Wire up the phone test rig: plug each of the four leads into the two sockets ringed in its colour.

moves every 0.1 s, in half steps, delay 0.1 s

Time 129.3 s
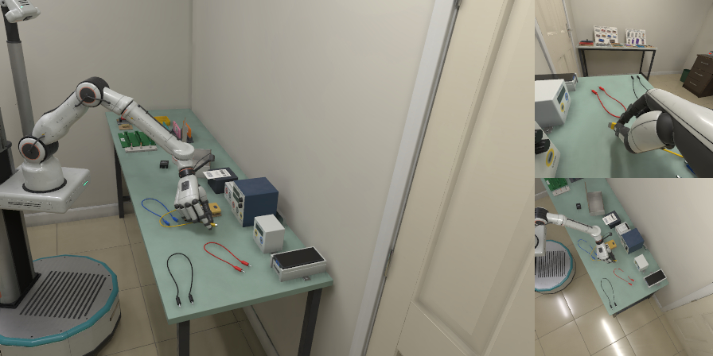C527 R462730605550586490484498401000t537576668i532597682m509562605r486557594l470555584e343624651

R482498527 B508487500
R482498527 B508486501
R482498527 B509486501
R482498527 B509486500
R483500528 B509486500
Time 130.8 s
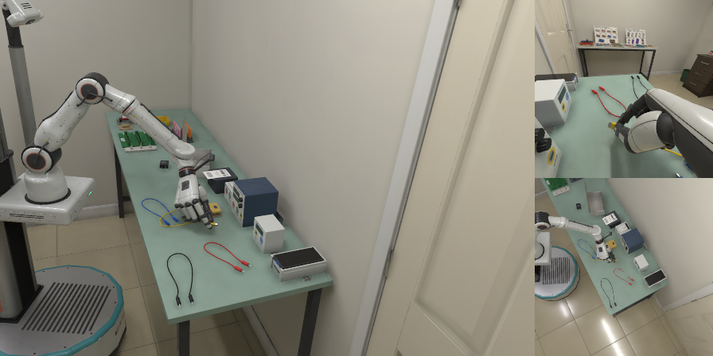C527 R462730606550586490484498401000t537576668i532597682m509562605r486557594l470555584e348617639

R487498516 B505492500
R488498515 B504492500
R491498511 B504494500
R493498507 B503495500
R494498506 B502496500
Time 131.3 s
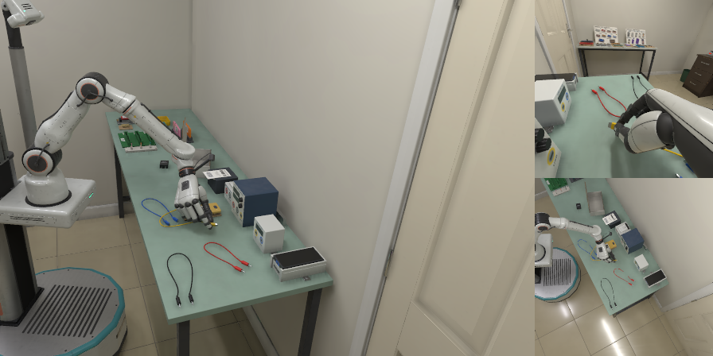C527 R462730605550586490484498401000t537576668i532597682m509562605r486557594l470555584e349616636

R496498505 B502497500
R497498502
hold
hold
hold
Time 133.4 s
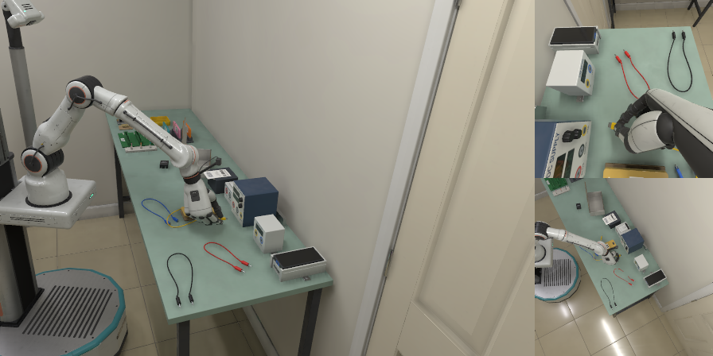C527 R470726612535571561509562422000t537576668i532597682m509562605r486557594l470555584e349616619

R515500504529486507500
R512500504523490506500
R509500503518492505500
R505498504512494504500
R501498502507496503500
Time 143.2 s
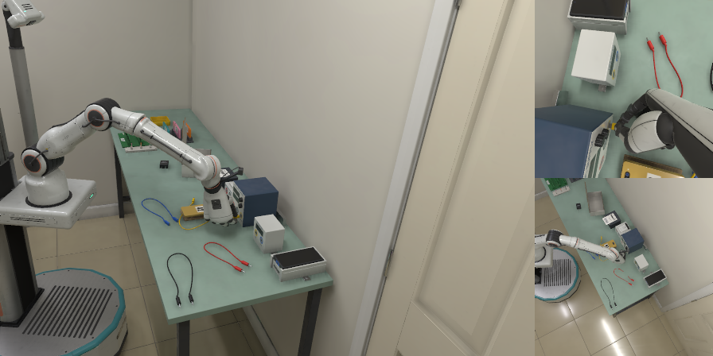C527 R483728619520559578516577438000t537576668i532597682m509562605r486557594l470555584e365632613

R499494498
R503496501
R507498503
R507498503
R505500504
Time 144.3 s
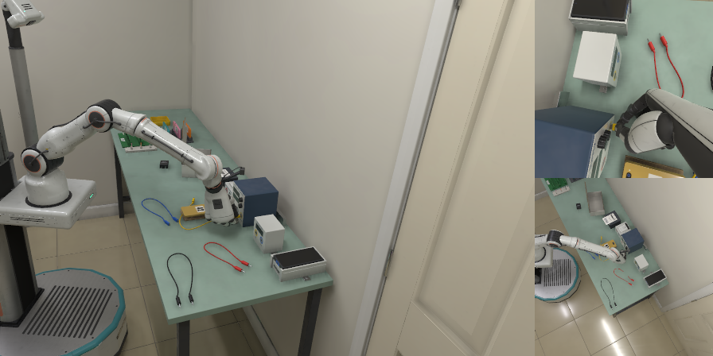C527 R484727619520559578515577438000t535576668i532597682m509562605r486557594l470555584e366633613

R504498509
R507496510
R507496510
hold
hold
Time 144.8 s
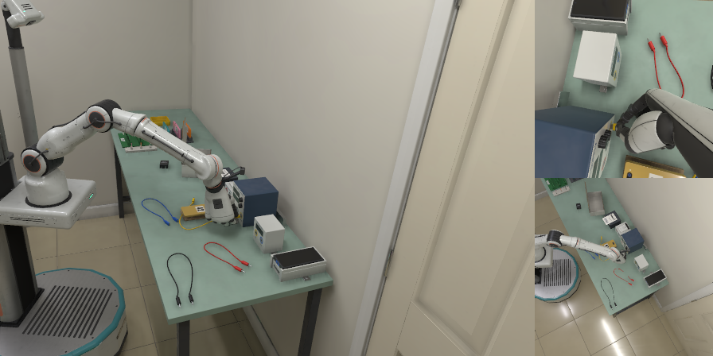C527 R485727619520560578515577437000t535577667i532598682m509562605r486557594l470555584e366633613

R507496510
R509496513
R510496515
R510496515
hold
R504498509t503509495
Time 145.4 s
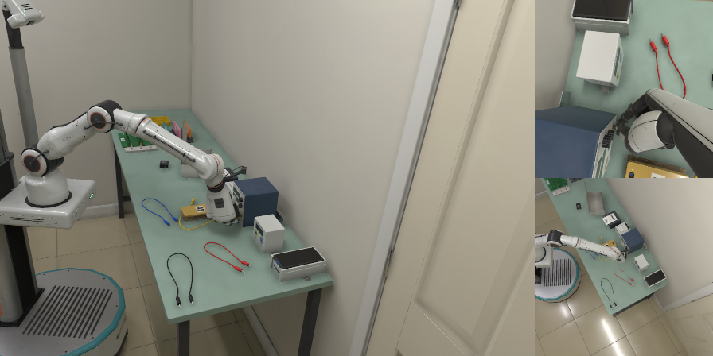C527 R486727620520560578515576437000t536579666i532599683m509562605r486557594l470555584e367634613

Rt504509495
Rt505509495
Rt506509495
R501498509
R493498504
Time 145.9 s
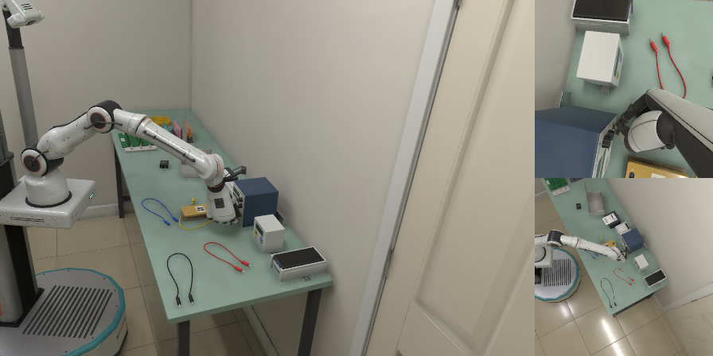C527 R486727620520560578515576437000t538579666i532598683m509562605r486557594l470555584e367634613

R484498501
R473498496495500496500
R466498489487500495500
R461494488478500493500
R461494488472500490500
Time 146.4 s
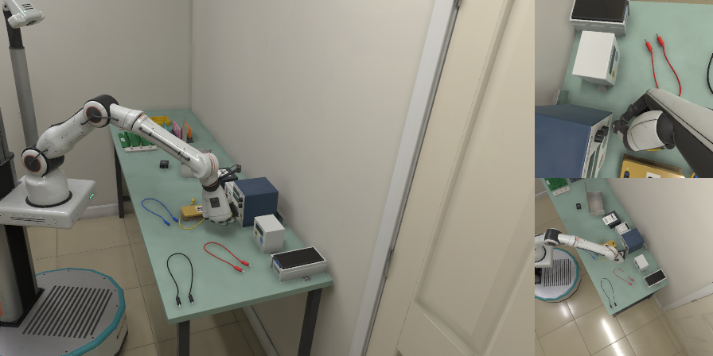C527 R481727619522562575517573434000t544578666i532593682m509562605r486557594l470555584e362628614

R464498493469502490500
R467500494468506488500
R472500495468508488500
R477502498466510489500
R481504501467512491500
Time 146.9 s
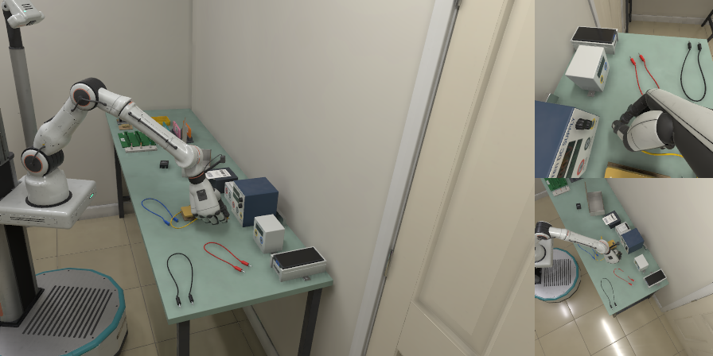C527 R473728615531577555521551416000t545578666i532593682m509562605r486557594l470555584e350616621

R484506501469512490500
R484506498469512490500
R484508498469512490500
R487508499467514491500
R487508499467514491500
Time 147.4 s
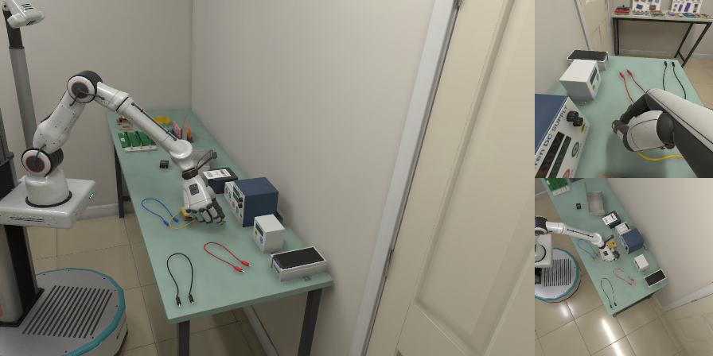C527 R469730613544586527515523404000t545578666i531593682m509562605r486557594l470555584e346613628

R489508498468514492500
R489508495467514494500
R489510495467514494500
R489510495467514494500
R491510494469514494500
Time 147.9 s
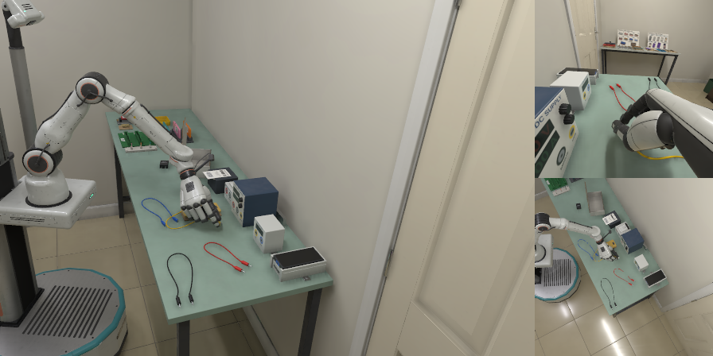C527 R467732611550586496504493400000t545578666i531593682m509562605r486557594l470555584e350616636

R495512496474512493500
R495518496481508496500
R495524496489506498500
R498522497494502499500
R499518498
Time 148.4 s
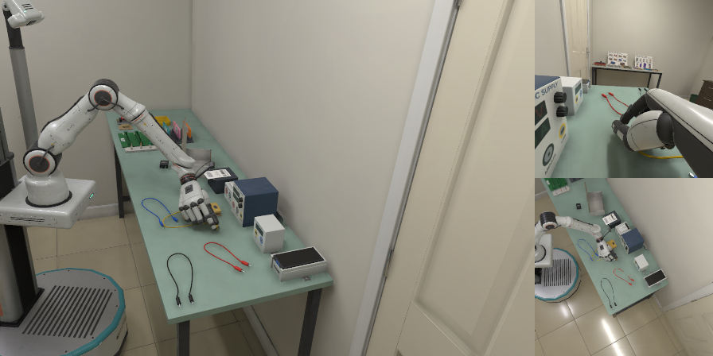C527 R465737609552582474495473404000t545578666i531593682m509562605r486557594l470555584e358623642

R497508499499500498500
R497502499
hold
hold
hold
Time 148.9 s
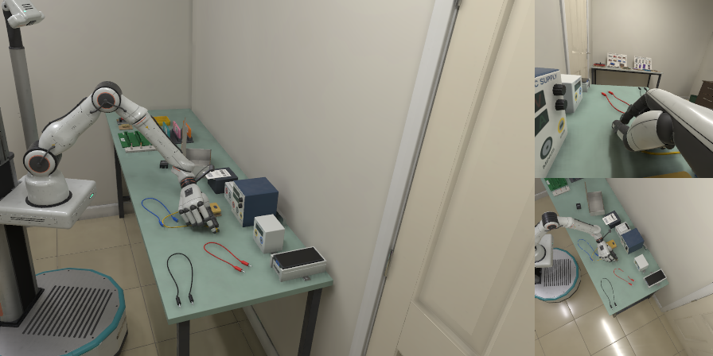C527 R465739609553581473495472404000t545578666i531592682m509562605r486557594l470555584e360625642

hold
R498498497
hold
hold
hold
hold
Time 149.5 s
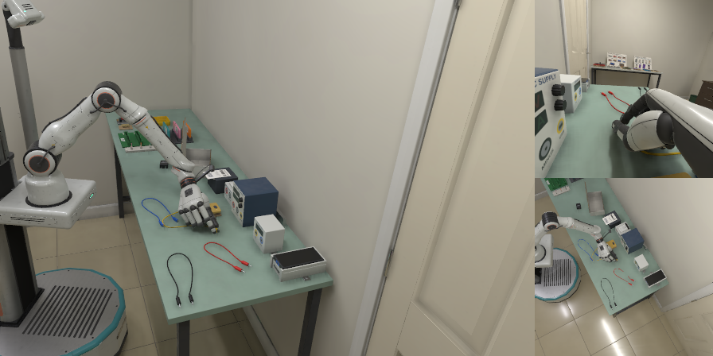C527 R465739609552581473495472404000t545578666i531592682m509562605r486557594l470555584e359625642

hold
Rt487489506i500509500
Rt481482509i498508500
Rt479476510
Rt480476508i499509499
Rt491490504i501510500
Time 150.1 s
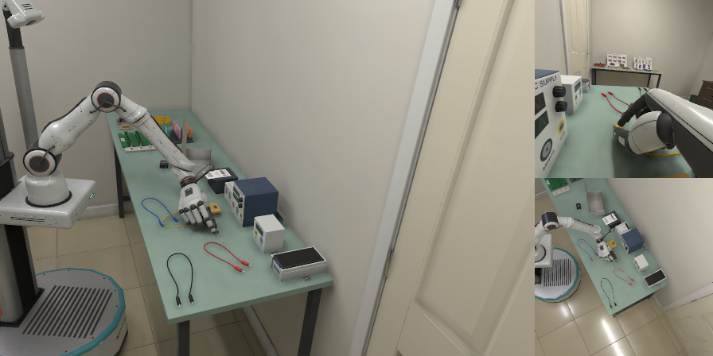C527 R465739609553581473495472404000t531566673i530600682m509562605r486557594l470555584e359625642

Rt499497501i502508500
Rt507505498
Rt514512493i501500500
Rt514515491
Rt506510495i500501500
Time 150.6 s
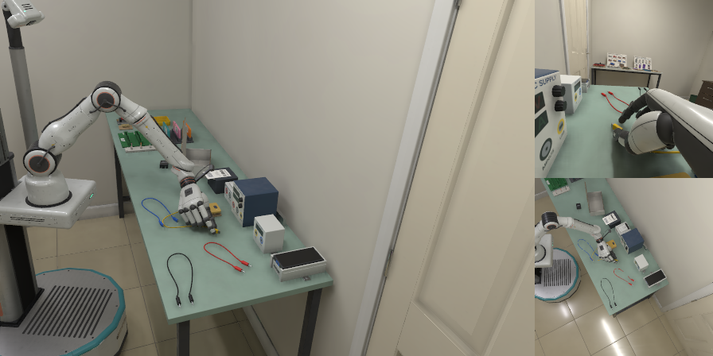C527 R465739609553581473495472404000t535568672i532609682m509562605r486557594l470555584e359625642

Rt494499501i499504498
Rt489494504i499507498
Rt490494504
Rt485491505i499500499
R499500498t491495503
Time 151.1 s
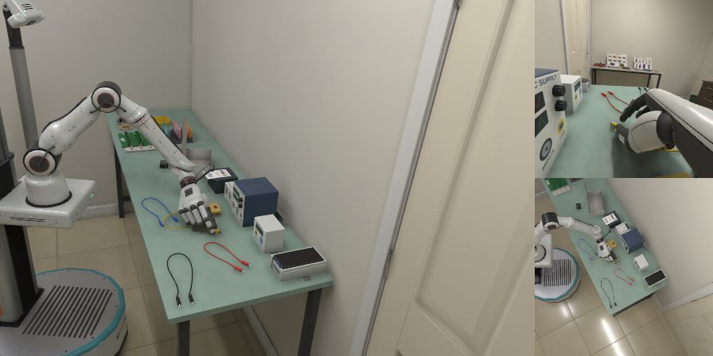C527 R465739609553581473495472404000t534573670i531615680m509562605r486557594l470555584e359625642

Rt499499500
Rt503500499i500499499
R497500499t506501498
R494490502t507501498
R489482505t502501500
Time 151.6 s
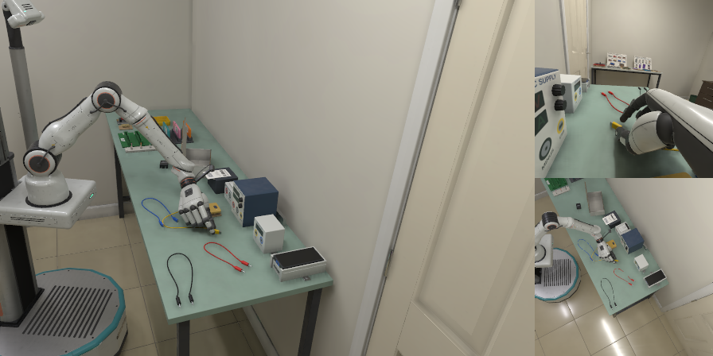C527 R465739609552581473495472404000t531571671i530612678m509562605r486557594l470555584e360625642

R488480503t498500501i500501500
R492484503t496500501
R496492501
hold
hold
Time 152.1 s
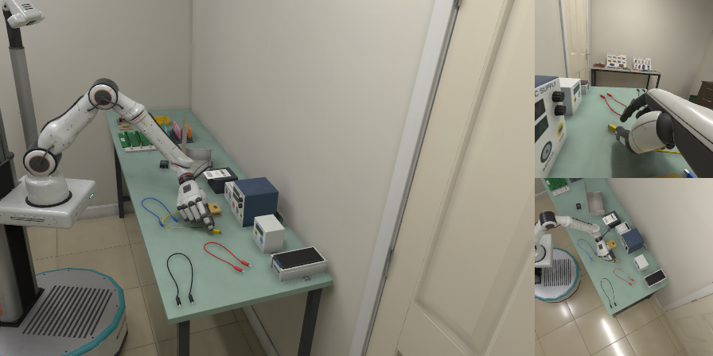C527 R463736610553581473495472404000t531572671i530613678m509562605r486557594l470555584e357622642

hold
R497486499
R494474499501502502500
R495464496505508504500
R499460491511516505500
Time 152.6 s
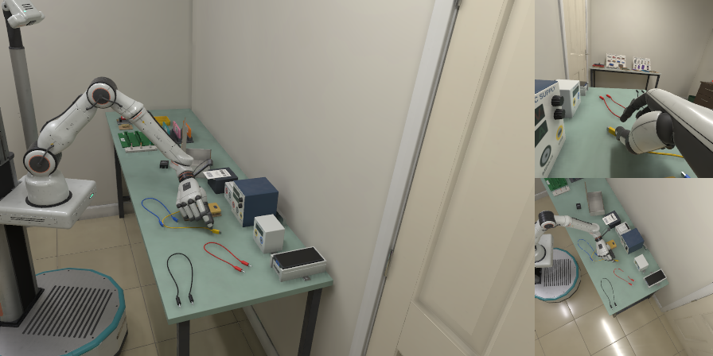C527 R463733610551581473494472404000t531572671i530613678m509562605r486557594l470555584e355621642

R501466487516522506500
R503476486517524508500
R503482486517522508500
R502486489516520506500
R500486490512516504500
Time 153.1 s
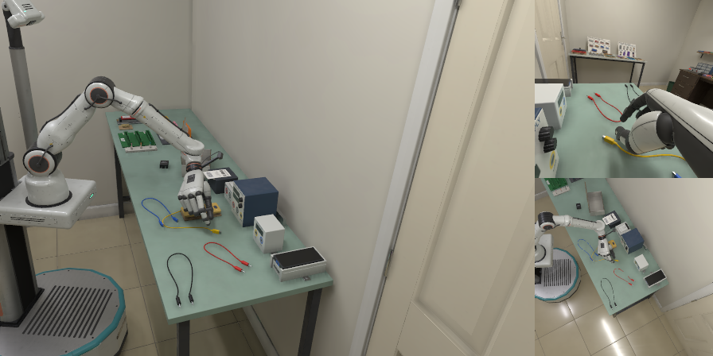C527 R463726607541588476475486404000t530572671i530613678m509562605r486557594l470555584e355620640

R499490491509512503500
R498494494506508501500
R499494496503504501500
hold
hold
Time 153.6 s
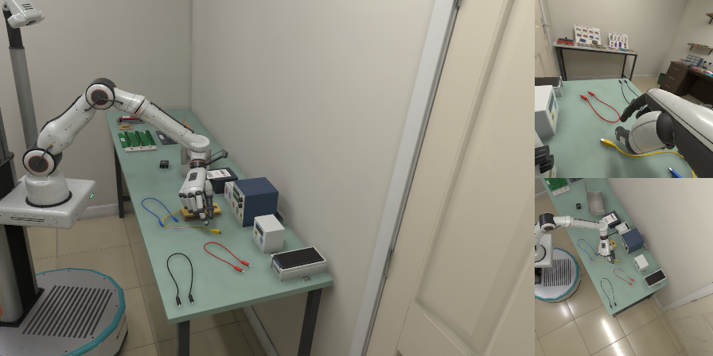C527 R463724605537590479468491406000t531572671i530613678m509562605r486557594l470555584e356621638

hold
Rt499497501i499502500
Rt497480507i498511502
Rt494451510i495519501
Rt493428505i494528498
Rt495438499i494524496
Rt496459494
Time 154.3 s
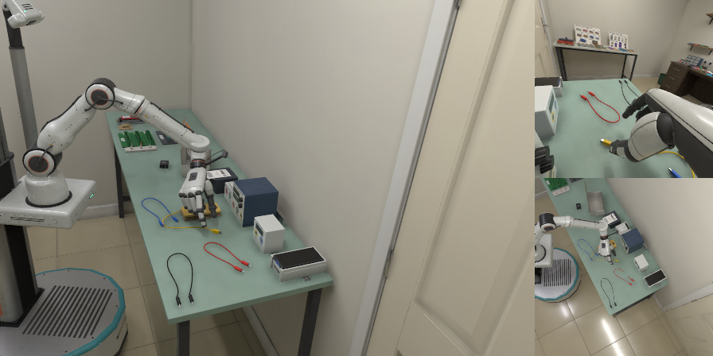C527 R463724605537590479468491406051t525526681i525633679m509562605r486557594l470555584e356621638

Rt498482496
hold
hold
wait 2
R499500498t500509501i499488502
Rt500515501i499482502
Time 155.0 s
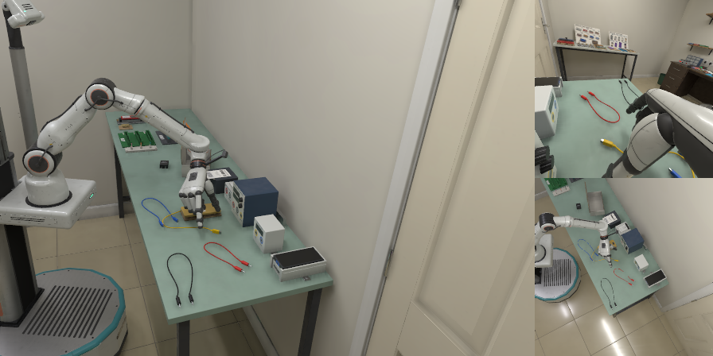C527 R463724605537590479468491406099t521485675i522648676m509562605r486557594l470555584e356621638

R499500498t500515501i500483502
R499500498t500512500i500487500
R499502498t500513500i500489500
Rt500513500i500489500
R499500498t500512500i500488500
